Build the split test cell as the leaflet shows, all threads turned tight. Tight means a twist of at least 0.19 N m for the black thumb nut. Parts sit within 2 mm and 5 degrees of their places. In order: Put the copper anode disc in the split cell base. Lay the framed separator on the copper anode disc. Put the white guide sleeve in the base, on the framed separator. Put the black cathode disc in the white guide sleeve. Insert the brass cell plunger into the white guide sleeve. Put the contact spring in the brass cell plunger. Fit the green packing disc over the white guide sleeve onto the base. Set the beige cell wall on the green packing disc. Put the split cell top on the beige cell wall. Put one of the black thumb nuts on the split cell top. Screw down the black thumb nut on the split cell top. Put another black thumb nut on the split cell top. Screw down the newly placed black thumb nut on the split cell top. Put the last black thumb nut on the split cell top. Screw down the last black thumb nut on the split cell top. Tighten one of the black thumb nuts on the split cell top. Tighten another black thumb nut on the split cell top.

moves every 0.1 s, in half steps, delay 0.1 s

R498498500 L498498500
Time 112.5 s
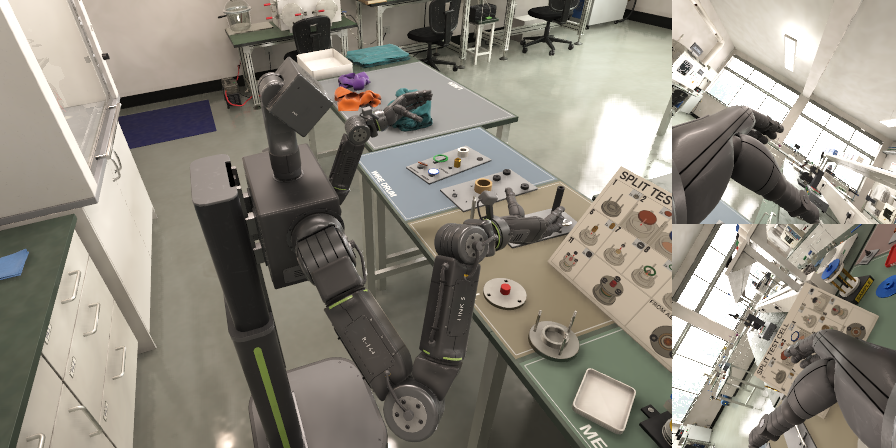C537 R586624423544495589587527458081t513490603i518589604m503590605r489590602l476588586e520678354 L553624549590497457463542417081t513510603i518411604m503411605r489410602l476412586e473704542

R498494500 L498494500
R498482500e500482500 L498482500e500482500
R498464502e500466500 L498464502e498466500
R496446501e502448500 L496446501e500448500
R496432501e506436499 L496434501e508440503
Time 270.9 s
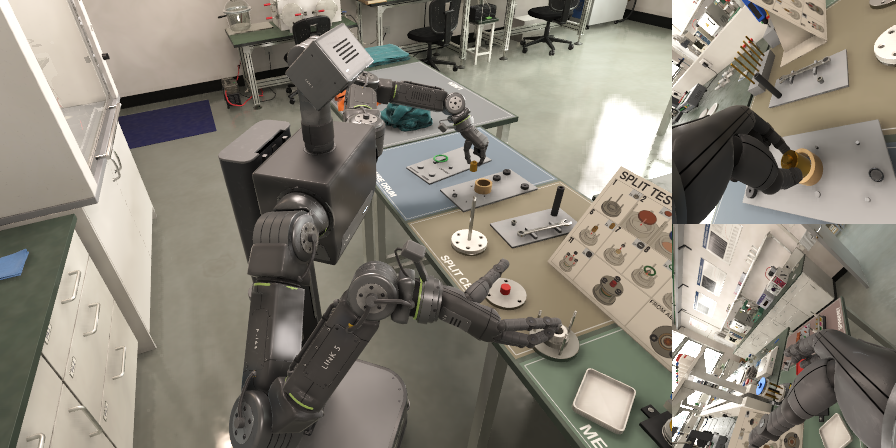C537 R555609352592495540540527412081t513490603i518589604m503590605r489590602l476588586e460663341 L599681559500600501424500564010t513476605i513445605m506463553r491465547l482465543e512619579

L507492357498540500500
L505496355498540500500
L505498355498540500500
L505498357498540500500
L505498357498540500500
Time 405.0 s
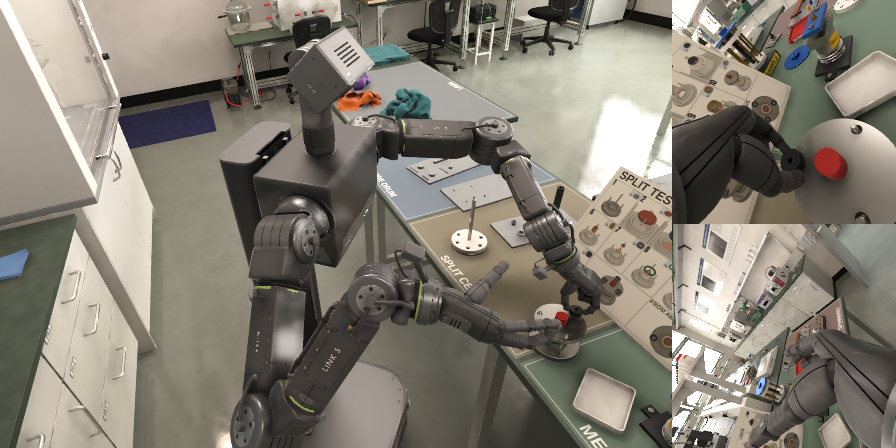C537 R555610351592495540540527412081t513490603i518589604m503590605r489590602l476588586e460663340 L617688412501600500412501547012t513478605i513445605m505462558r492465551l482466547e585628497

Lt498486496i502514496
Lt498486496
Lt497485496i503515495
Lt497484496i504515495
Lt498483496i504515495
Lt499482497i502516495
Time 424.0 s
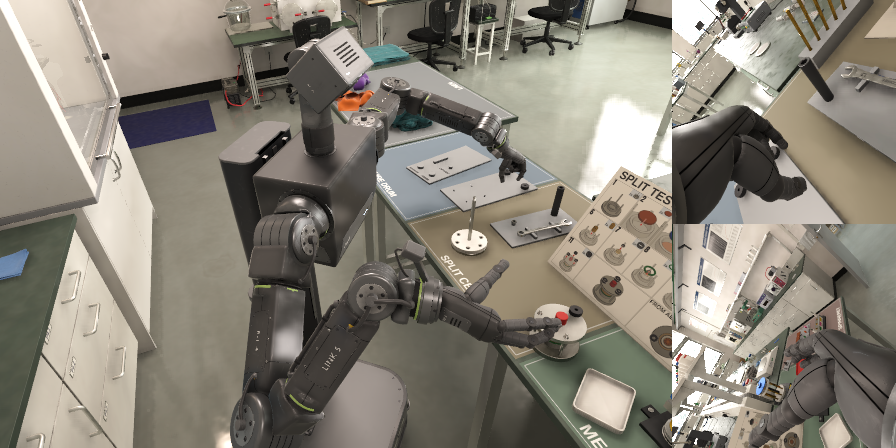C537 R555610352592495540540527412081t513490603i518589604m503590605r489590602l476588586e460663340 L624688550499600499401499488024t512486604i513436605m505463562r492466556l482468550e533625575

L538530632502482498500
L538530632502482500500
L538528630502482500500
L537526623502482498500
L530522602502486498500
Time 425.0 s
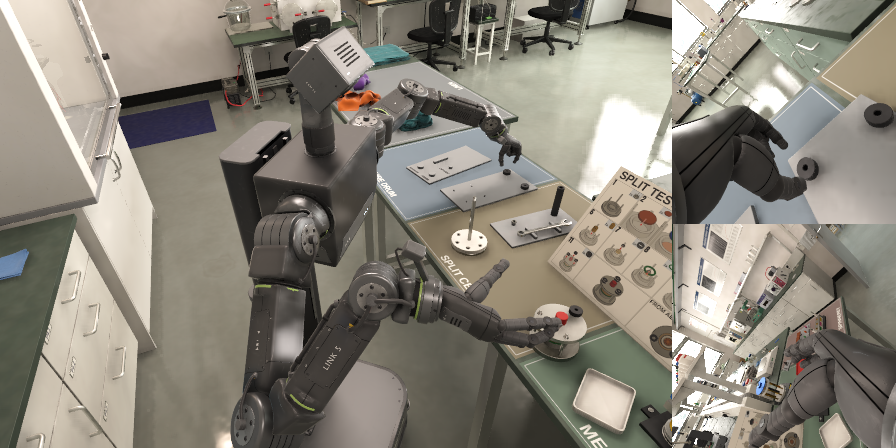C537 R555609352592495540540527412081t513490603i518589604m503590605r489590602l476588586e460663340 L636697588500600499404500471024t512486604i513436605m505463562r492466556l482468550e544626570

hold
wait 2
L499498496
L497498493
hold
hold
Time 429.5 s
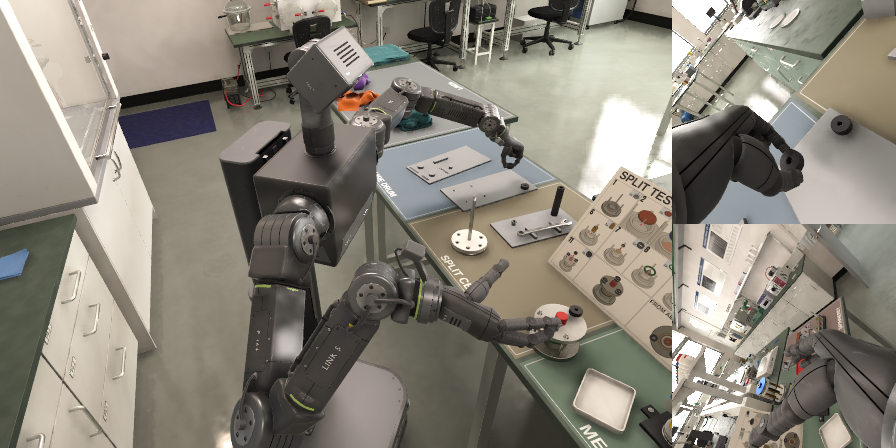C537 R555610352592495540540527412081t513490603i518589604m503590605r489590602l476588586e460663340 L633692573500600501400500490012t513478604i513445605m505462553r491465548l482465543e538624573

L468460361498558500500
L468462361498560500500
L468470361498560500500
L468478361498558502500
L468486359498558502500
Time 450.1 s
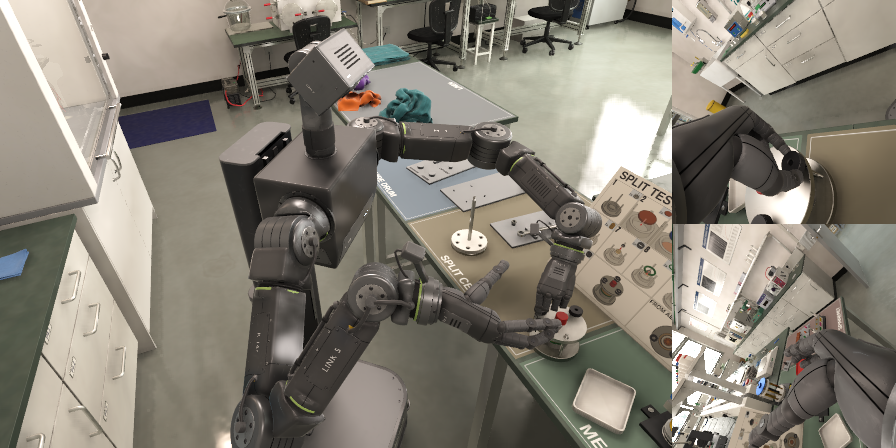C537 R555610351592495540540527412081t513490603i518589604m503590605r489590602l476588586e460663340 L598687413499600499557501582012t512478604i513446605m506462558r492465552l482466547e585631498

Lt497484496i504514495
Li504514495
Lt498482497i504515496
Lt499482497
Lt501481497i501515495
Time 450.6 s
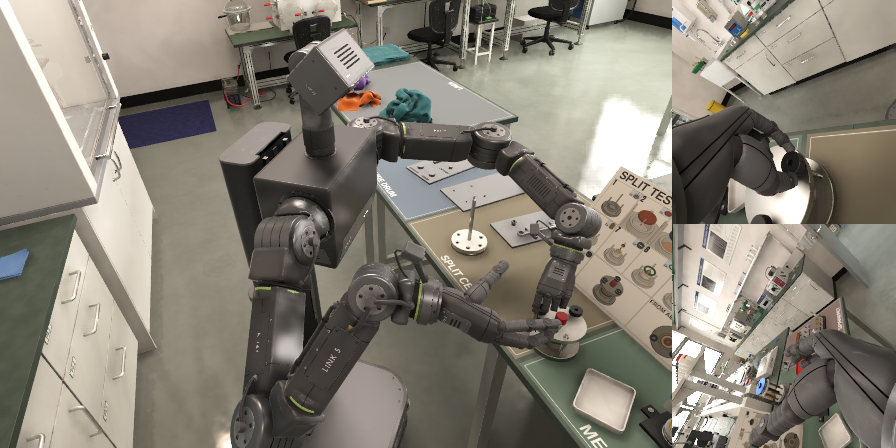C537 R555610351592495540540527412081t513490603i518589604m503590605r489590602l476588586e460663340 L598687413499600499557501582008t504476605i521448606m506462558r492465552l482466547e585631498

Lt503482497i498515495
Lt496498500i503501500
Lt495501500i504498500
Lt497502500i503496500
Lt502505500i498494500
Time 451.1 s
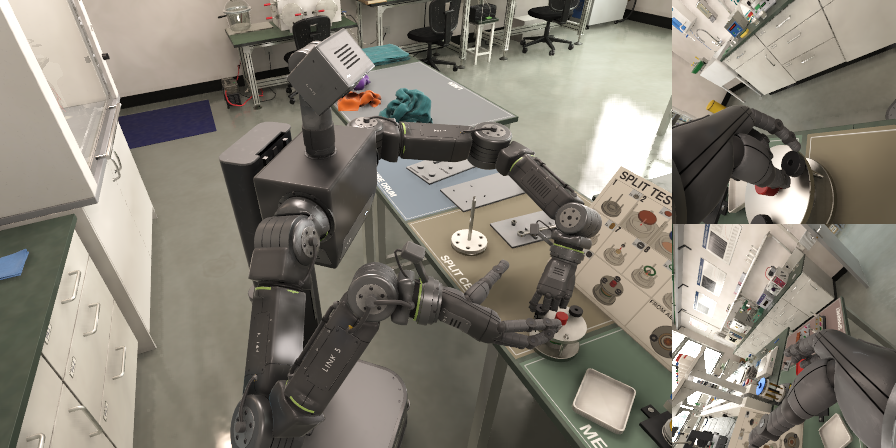C537 R555610351592495540540528412081t513490603i518589604m503590605r489590602l476588586e460663340 L598687413499600499557501582007t497474605i527448605m506462558r492465552l482466547e585631498

Lt510507500i491492500
Lt515507500i486494500
Lt514504500i489497500
Lt508497499i494504499
Lt503489498i499511498
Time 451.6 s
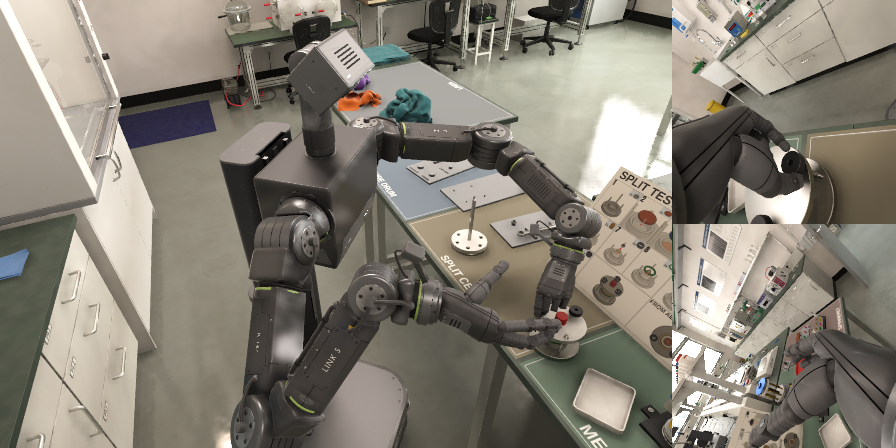C537 R555610351592495540540527412081t513490603i518589604m503590605r489590602l476588586e460663340 L598687413499600499557501582016t514481605i513442605m506462558r492465552l482466547e585631498

Lt501484497i502516497
Lt497485497i502514497
hold
Lt497485496i503514496
Lt497484496i503514495
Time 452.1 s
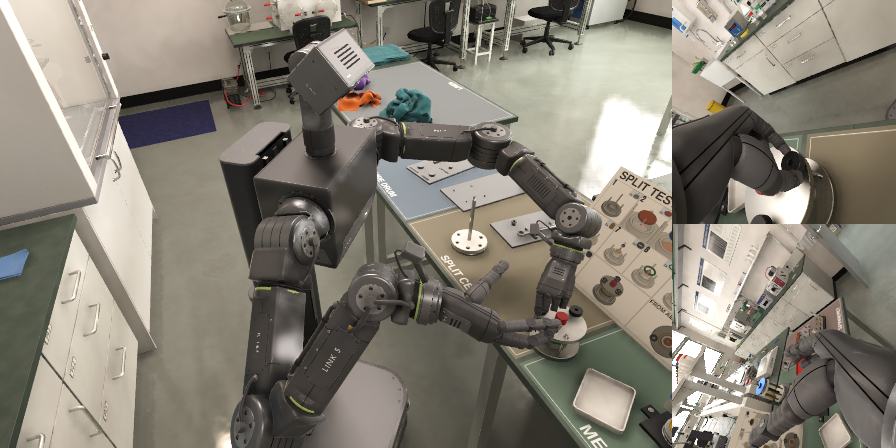C537 R555610351592495540540527412081t513490603i518589604m503590605r489590602l476588586e460663340 L598687413499600499557501582012t511478605i514446605m506462558r492465552l482466547e585631498

Li504514495
Lt498483496i503515495
Lt499482497
Lt500482497i500515495
Lt502482497
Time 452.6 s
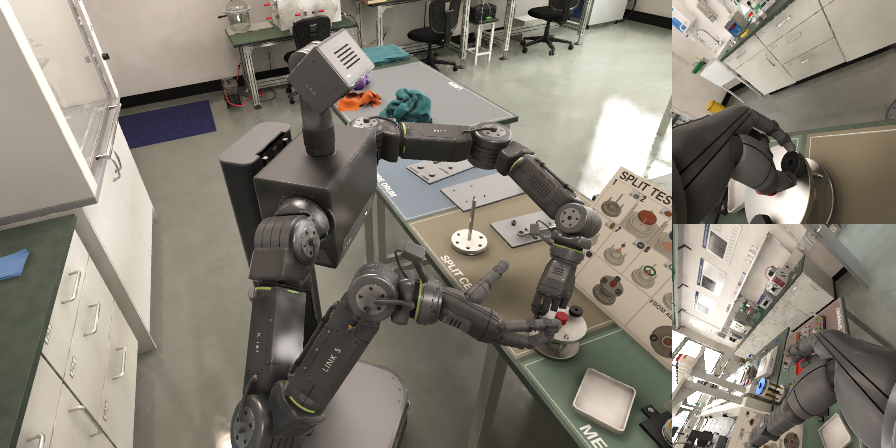C537 R555610351592495540540527412081t513490603i518589604m503590605r489590602l476588586e460663340 L598687413499600499557501582008t503475605i521448605m506462558r492465552l482466547e585631498

Lt496496499i504502500
Lt496500500i505499500
Lt496501500i505498500
Lt500503500i501496500
Lt506506500i494493500
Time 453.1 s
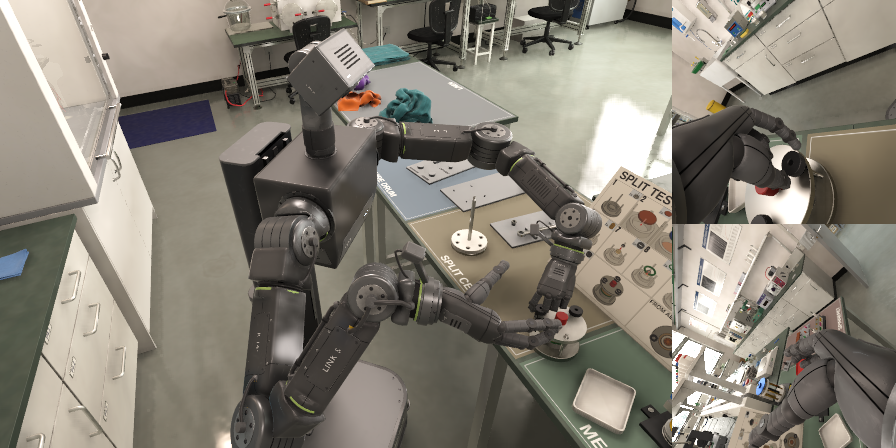C537 R555610351592495540540528412081t513490603i518589604m503590605r489590602l476588586e460663340 L598687413499600499557501582008t498475605i528447605m506462558r492465552l482466547e585631498

Lt513507500i487493500
Lt514506500i486495500
Lt510500499i491501500
Lt505492498i497508499
Lt502486497i501515497
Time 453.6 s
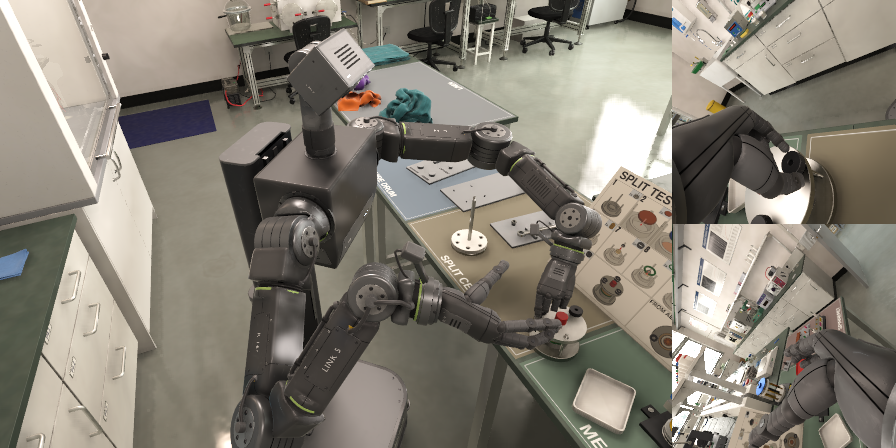C537 R555610351592495540540527412081t513490603i518589604m503590605r489590602l476588586e460663340 L598687413499600499557501582015t513480604i512443605m506462558r492465552l482466547e585631498

Lt501484497i502515497
Lt498486497i503514496
Lt497485497
Lt497485496i503514495
Lt497484496i503514495
Lt498483496i504515495
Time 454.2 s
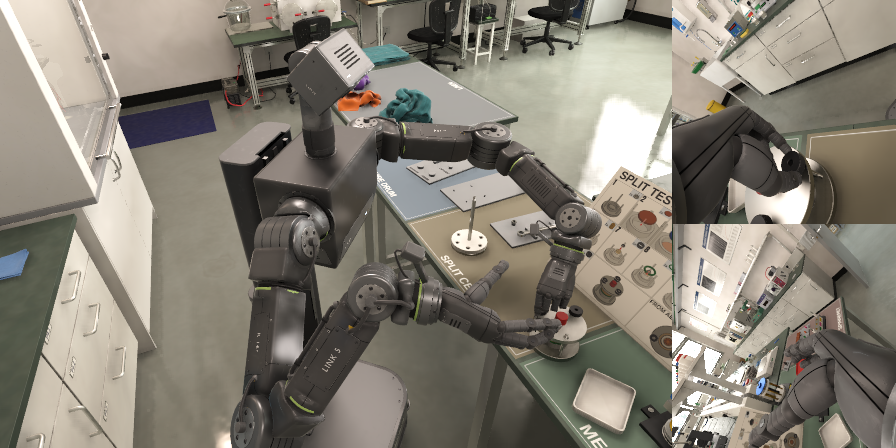C537 R555610351592495540540527412081t513490603i518589604m503590605r489590602l476588586e460663340 L598687413499600499557501582012t509478605i515446605m506462558r492465552l482466547e585631498

Lt498482497
Lt500481497i501515495
Li499515495
Lt504483497
Lt497499500i504500500
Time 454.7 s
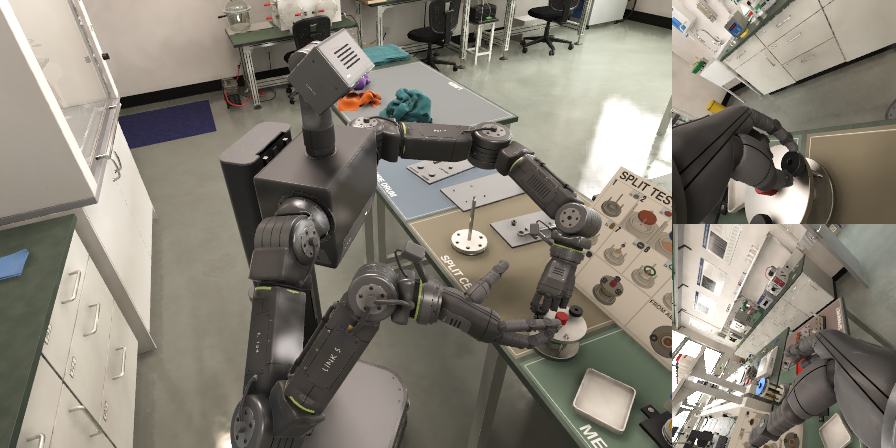C537 R555610351592495540540527412081t513490603i518589604m503590605r489590602l476588586e460663340 L598687413499600499557501582004t501473604i524450605m506462558r492465552l482466547e585631498

Lt495502500i504498500
Lt497503500i502496500
Lt503505500i497494500
Lt511507500i490492500
Lt515507500i486494500
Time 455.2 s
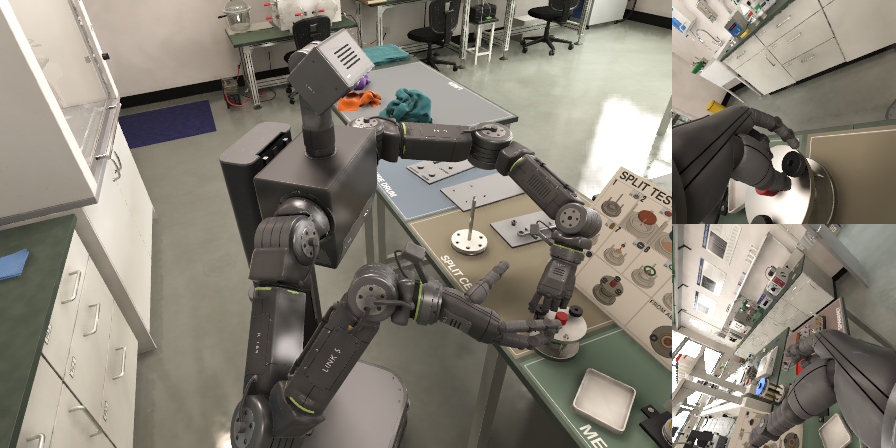C537 R555610351592495540540527412081t513490603i518589604m503590605r489590602l476588586e460663340 L598687413499600499557501582013t502478605i523443605m506462558r492465552l482466547e585631498

Lt512503499i489498500
Lt507496499i495505500
Lt503488498i500513498
Lt501484497i502516497
Lt498485497i502514496
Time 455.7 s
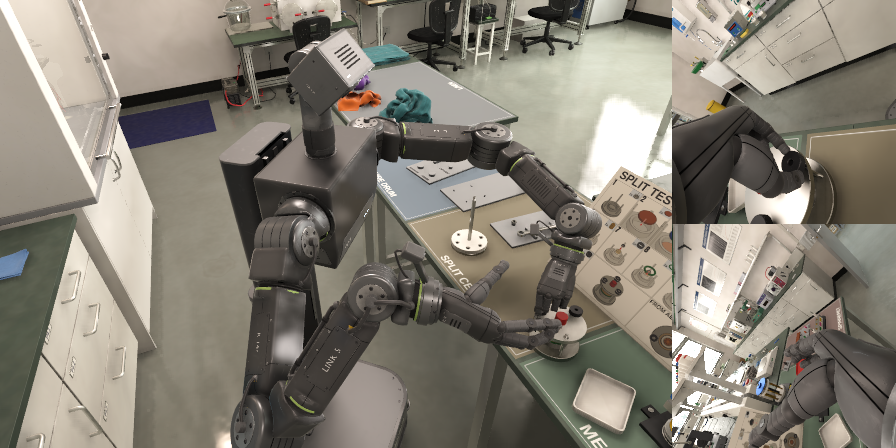C537 R555610351592495540540527412081t513490603i518589604m503590605r489590602l476588586e460663340 L598687413499600499557501582012t512479604i513445605m506462558r492465552l482466547e585631498

Lt497485497
Li503514495
Lt498484496i504514495
Lt497483496i504514495
Lt498482496i503515495
Lt499482497i502515496
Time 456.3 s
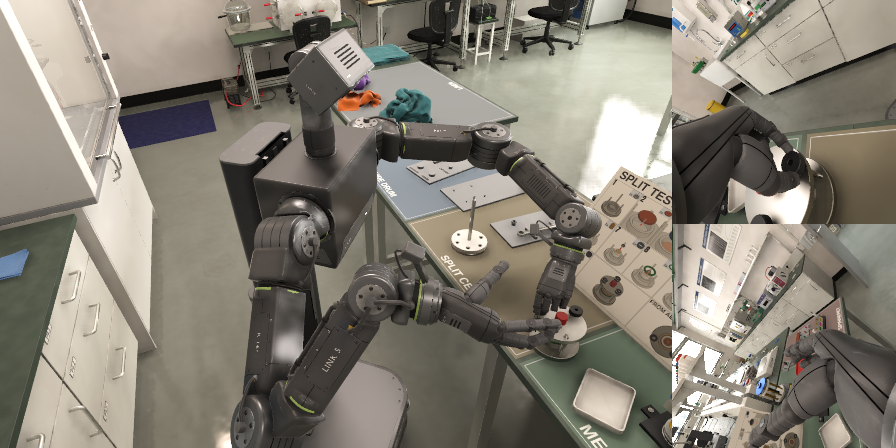C537 R555610351592495540540527412081t513490603i518589604m503590605r489590602l476588586e460663340 L598687413499600499557501582010t506477605i518446605m506462558r492465552l482466547e585631498

Lt501481497i501516496
hold
Lt496497500i503502500
Lt495500500i504498500
Lt496501500i504497500
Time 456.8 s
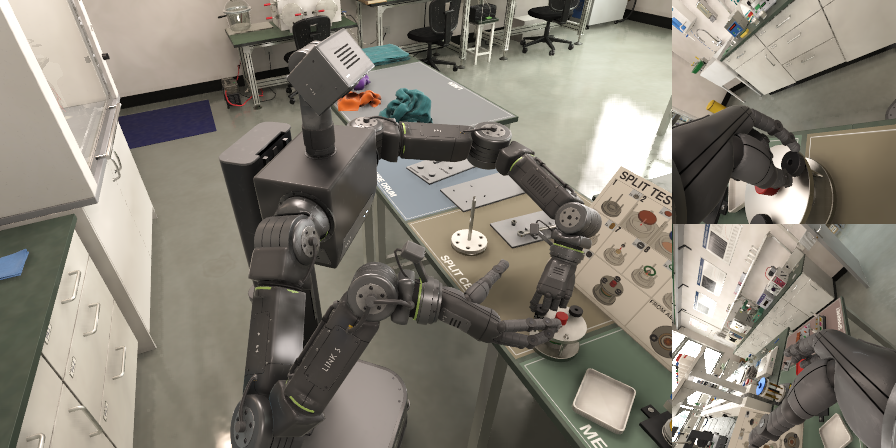C537 R555610351592495540540527412081t513490603i518589604m503590605r489590602l476588586e460663340 L598687413499600499557501582006t499475605i526449606m506462558r492465552l482466547e585631498

Lt501503499i500495499
Lt508507500i492493500
Lt514508500i486493500
Lt514506500i487496500
Lt509499499i493502499
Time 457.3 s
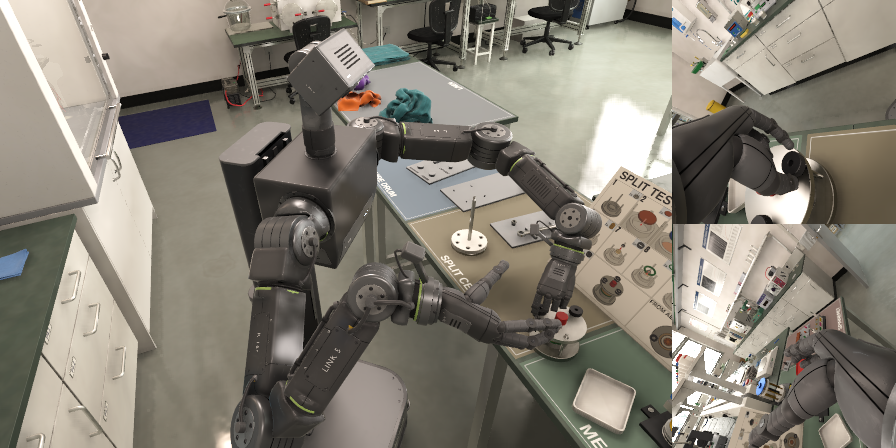C537 R555610351592495540540527412081t513490603i518589604m503590605r489590602l476588586e460663340 L598687413499600499557501582018t510482605i515441605m506462558r492465552l482466547e585631498

Lt504490498i499510498
Lt501484497i501515497
Lt498485497i502514497
Lt497486497
Li503514496
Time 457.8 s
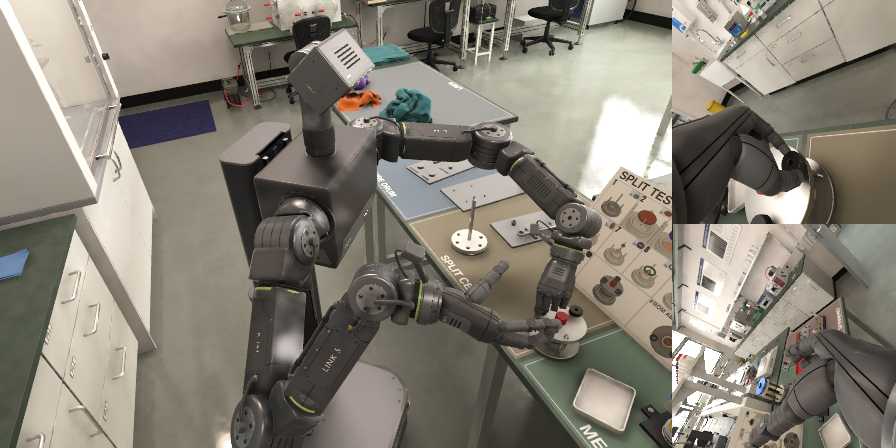C537 R555610351592495540540527412081t513490603i518589604m503590605r489590602l476588586e460663340 L598687413499600499557501582012t512478605i513446605m506462558r492465552l482466547e585631498

Lt497485496
Lt497484496i503514495
Lt498483496i504515495
Lt498482497
Lt500482497i501515496
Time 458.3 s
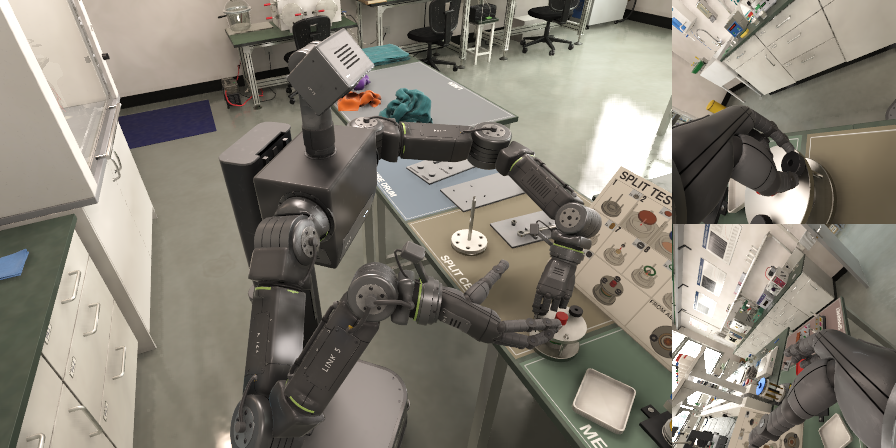C537 R555610351592495540540527412081t513490603i518589604m503590605r489590602l476588586e460663340 L598687413499600499557501582009t505476604i521448605m506462558r492465552l482466547e585631498

Lt502482497i498515495
Lt497496500i503502500
Lt496499500i504499500
Lt496501500i505498500
Lt499502500i502496500
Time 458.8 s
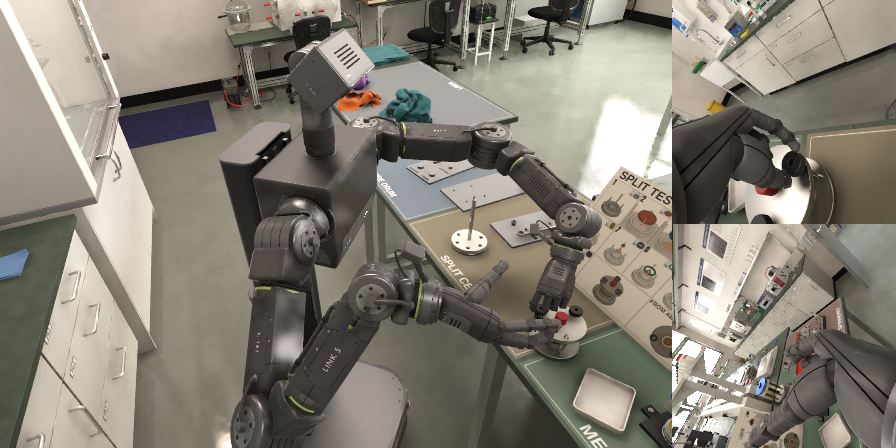C537 R555610351592495540540528412081t513490603i518589604m503590605r489590602l476588586e460663340 L598687413499600499557501582006t498474605i527449605m506462558r492465552l482466547e585631498

Lt505506500i495494500
Lt512507500i488493500
Lt515506500i486494500
Lt511502499i490499500
Lt506494498i496507499
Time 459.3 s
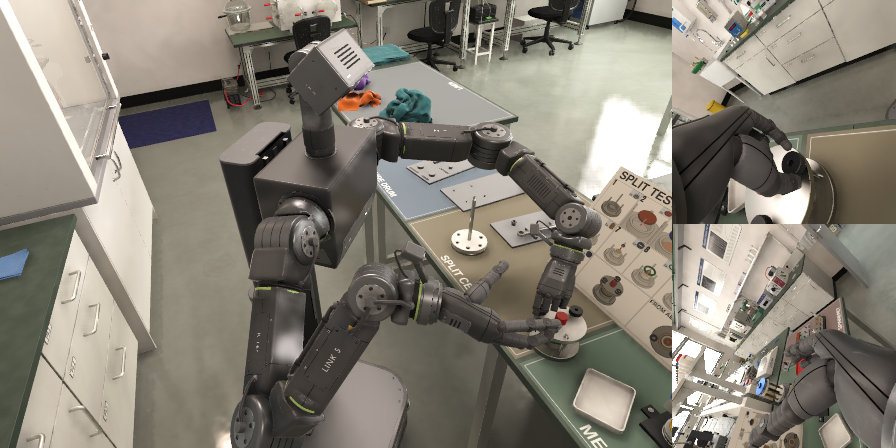C537 R555610351592495540540527412081t513490603i518589604m503590605r489590602l476588586e460663340 L598687413499600499557501582017t512481605i514440605m506462558r492465552l482466547e585631498

Lt502487497i501514497
Lt501484497i502516497
Lt497486497i502514496
hold
Lt496485496i503514495
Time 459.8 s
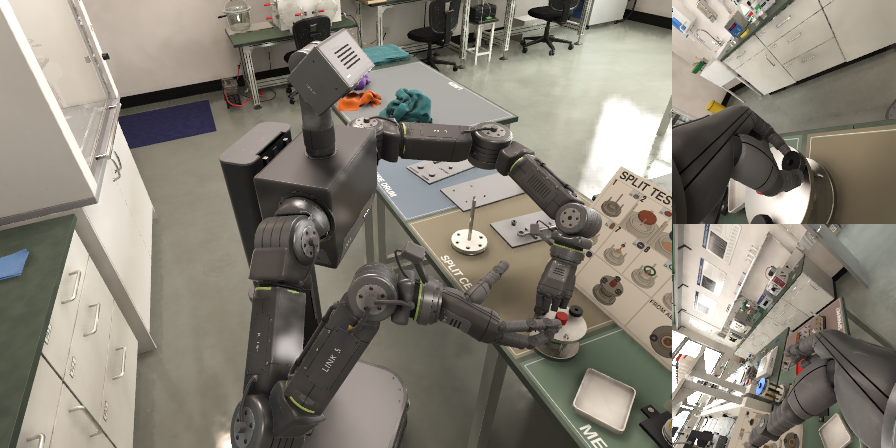C537 R555610351592495540540527412081t513490603i518589604m503590605r489590602l476588586e460663340 L598687413499600499557501582012t512478604i513446605m506462558r492465552l482466547e585631498

Lt497484496i504514495
L500500502t497483496i504514495
Lt498482497i503515496
Lt500482497i502515495
Lt502482497
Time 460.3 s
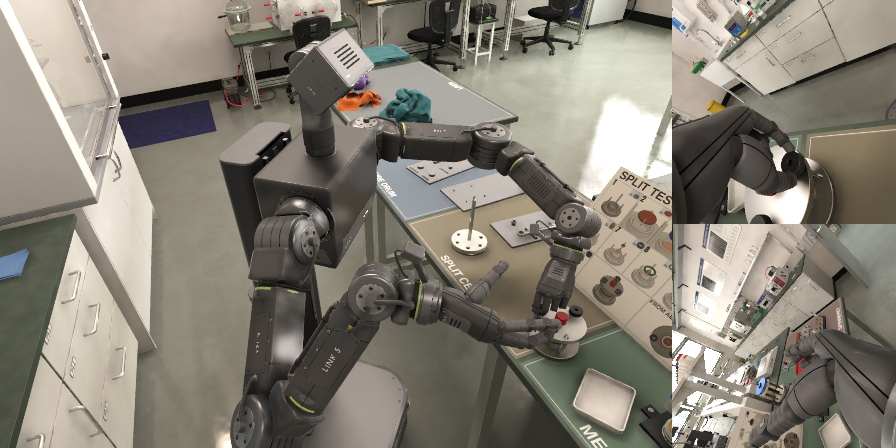C537 R555610351592495540540527412081t513490603i518589604m503590605r489590602l476588586e460663340 L598687413499600499557501582008t504476605i521448605m506462558r492465552l482466547e585631498

Li498515495
Lt496498500i503501500
Lt494501500i505499500
Lt496502500i504497500
Lt502505500i499495500
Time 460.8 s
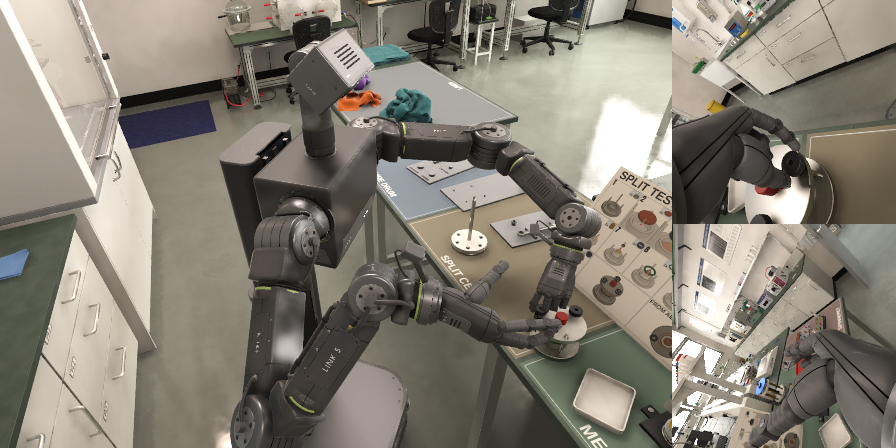C537 R555610351592495540540528412081t513490603i518589604m503590605r489590602l476588586e460663340 L598687413499600499557501582007t497475605i527448605m506462558r492465552l482466547e585632498

Lt510507500i491493500
Lt515507500i486493500
Lt513503499i488497500
Lt508497499i494503500
Lt503489498i499511498
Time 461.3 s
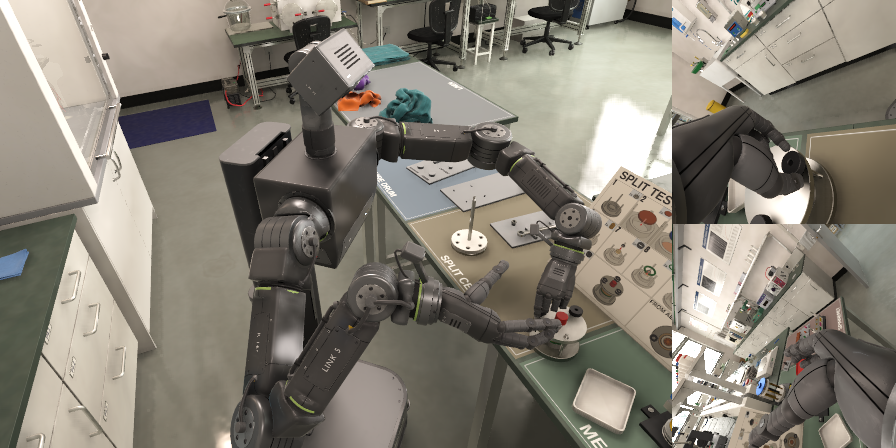C537 R555610351592495540540527412081t513490603i518589604m503590605r489590602l476588586e460663340 L598687413499600499557501582016t513481604i513441605m506462558r492465552l482466547e585631498

Lt501484497i502516497
Lt497485497i502515496
hold
Lt498485496i503514495
Lt498485496
Lt498484496i504515495
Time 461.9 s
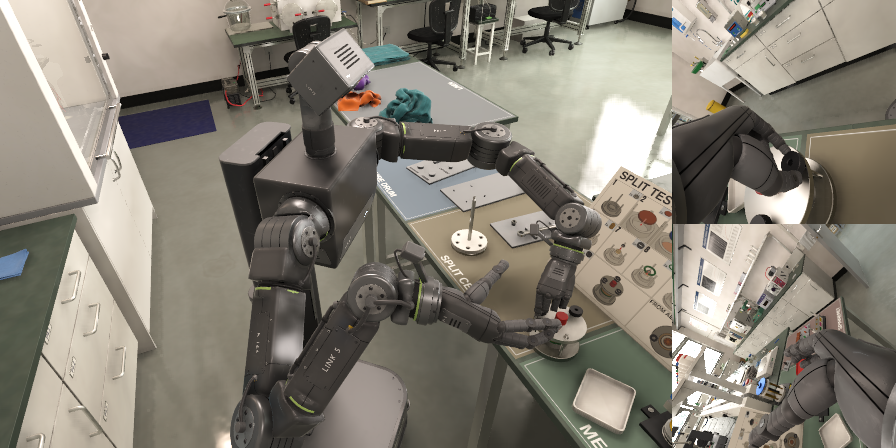C537 R555610351592495540540527412081t513490603i518589604m503590605r489590602l476588586e460663340 L598687413499600499557501582012t511478605i514445605m506462558r492465552l482466547e585632498

Lt498483496i503515495
Lt499482497i503515496
Lt500481497i501516495
hold
Lt496497500i502502500
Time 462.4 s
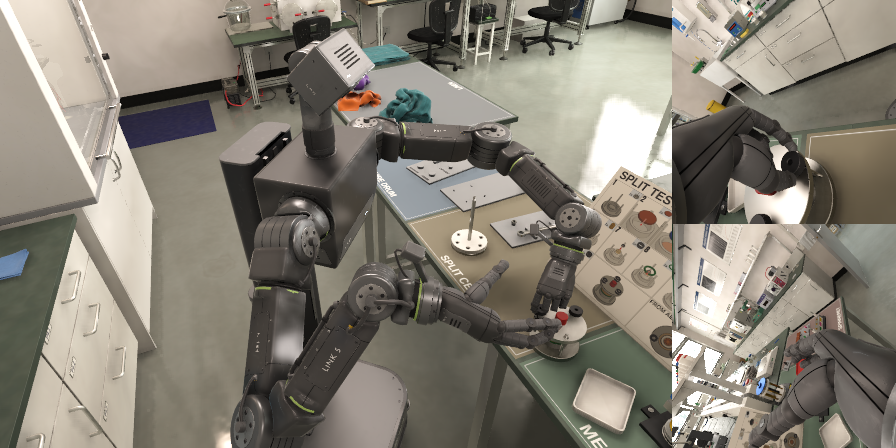C537 R555610352592495540540527412081t513490603i518589604m503590605r489590602l476588586e460663340 L598687413499600499557501582006t502474605i524450605m506462558r492465552l482466547e585631498

Lt495500500i503499500
Lt496502500i504498500
Lt500503500i501496500
Lt507506500i494493500
Lt513507500i487493500
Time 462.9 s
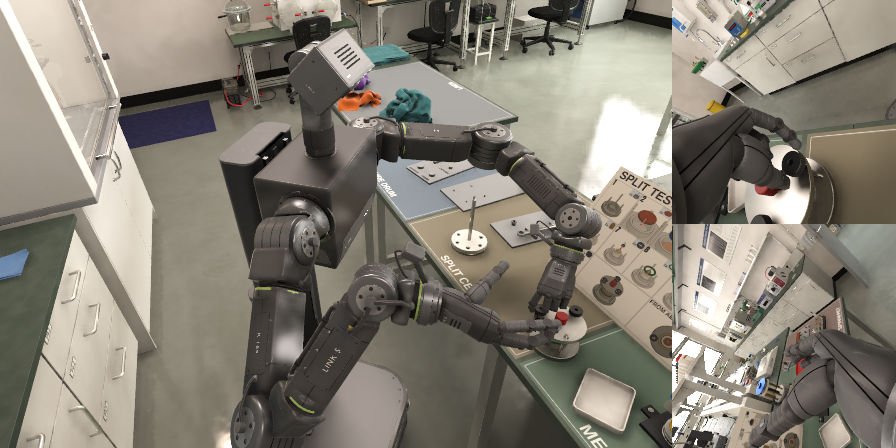C537 R555610351592495540540528412081t513490603i518589604m503590605r489590602l476588586e460663340 L598687413499600499557501582009t498476605i527447605m506462558r492465552l482466547e585631498

Lt515506500i486495500
Lt510501499i491500500
Lt505492498i497508498
Lt501485497i501515497
Lt501484497i502515497
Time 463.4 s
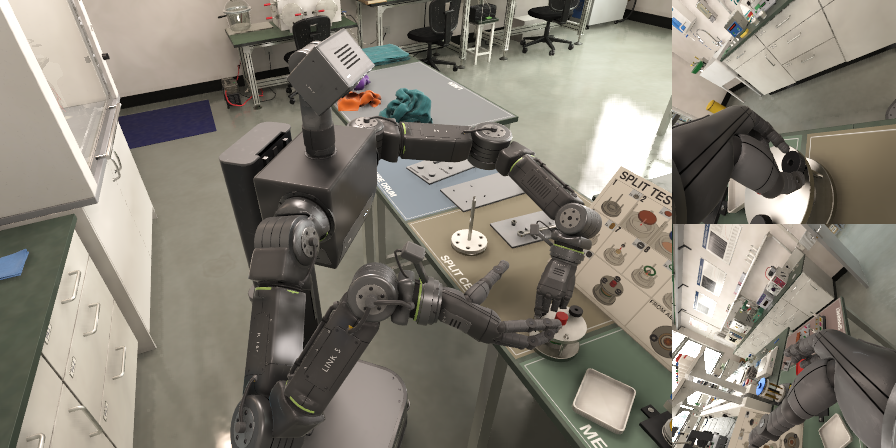C537 R555610351592495540540527412081t513490603i518589604m503590605r489590602l476588586e460663340 L598687413499600499557501582013t514479604i513444605m506462558r492465552l482466547e585632498

Lt497486497i502514497
Li503514496
Lt497485496
Lt497484496i504514495
Lt498483496i504515495
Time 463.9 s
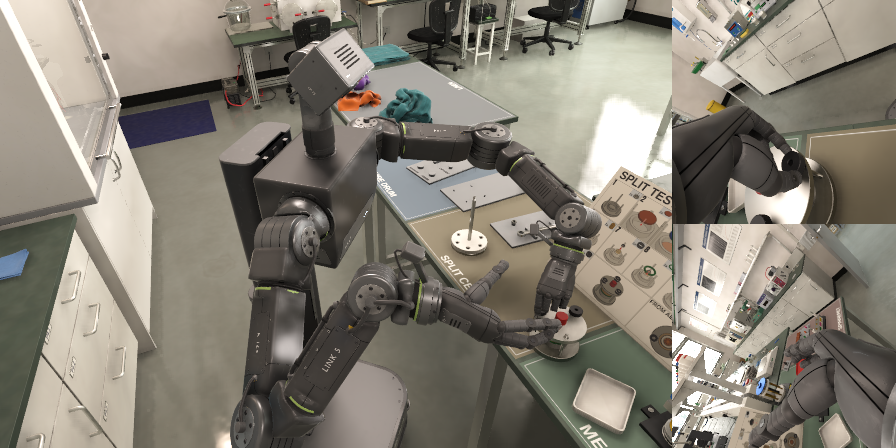C537 R555610351592495540540527412081t513490603i518589604m503590605r489590602l476588586e460663340 L598687413499600499557501582012t510478605i514446606m506462558r492465552l482466547e585631498

Lt498482497
Lt500482497i501515495
Lt501482497i499515495
Lt503482497i498515495
Lt496498500i504501500
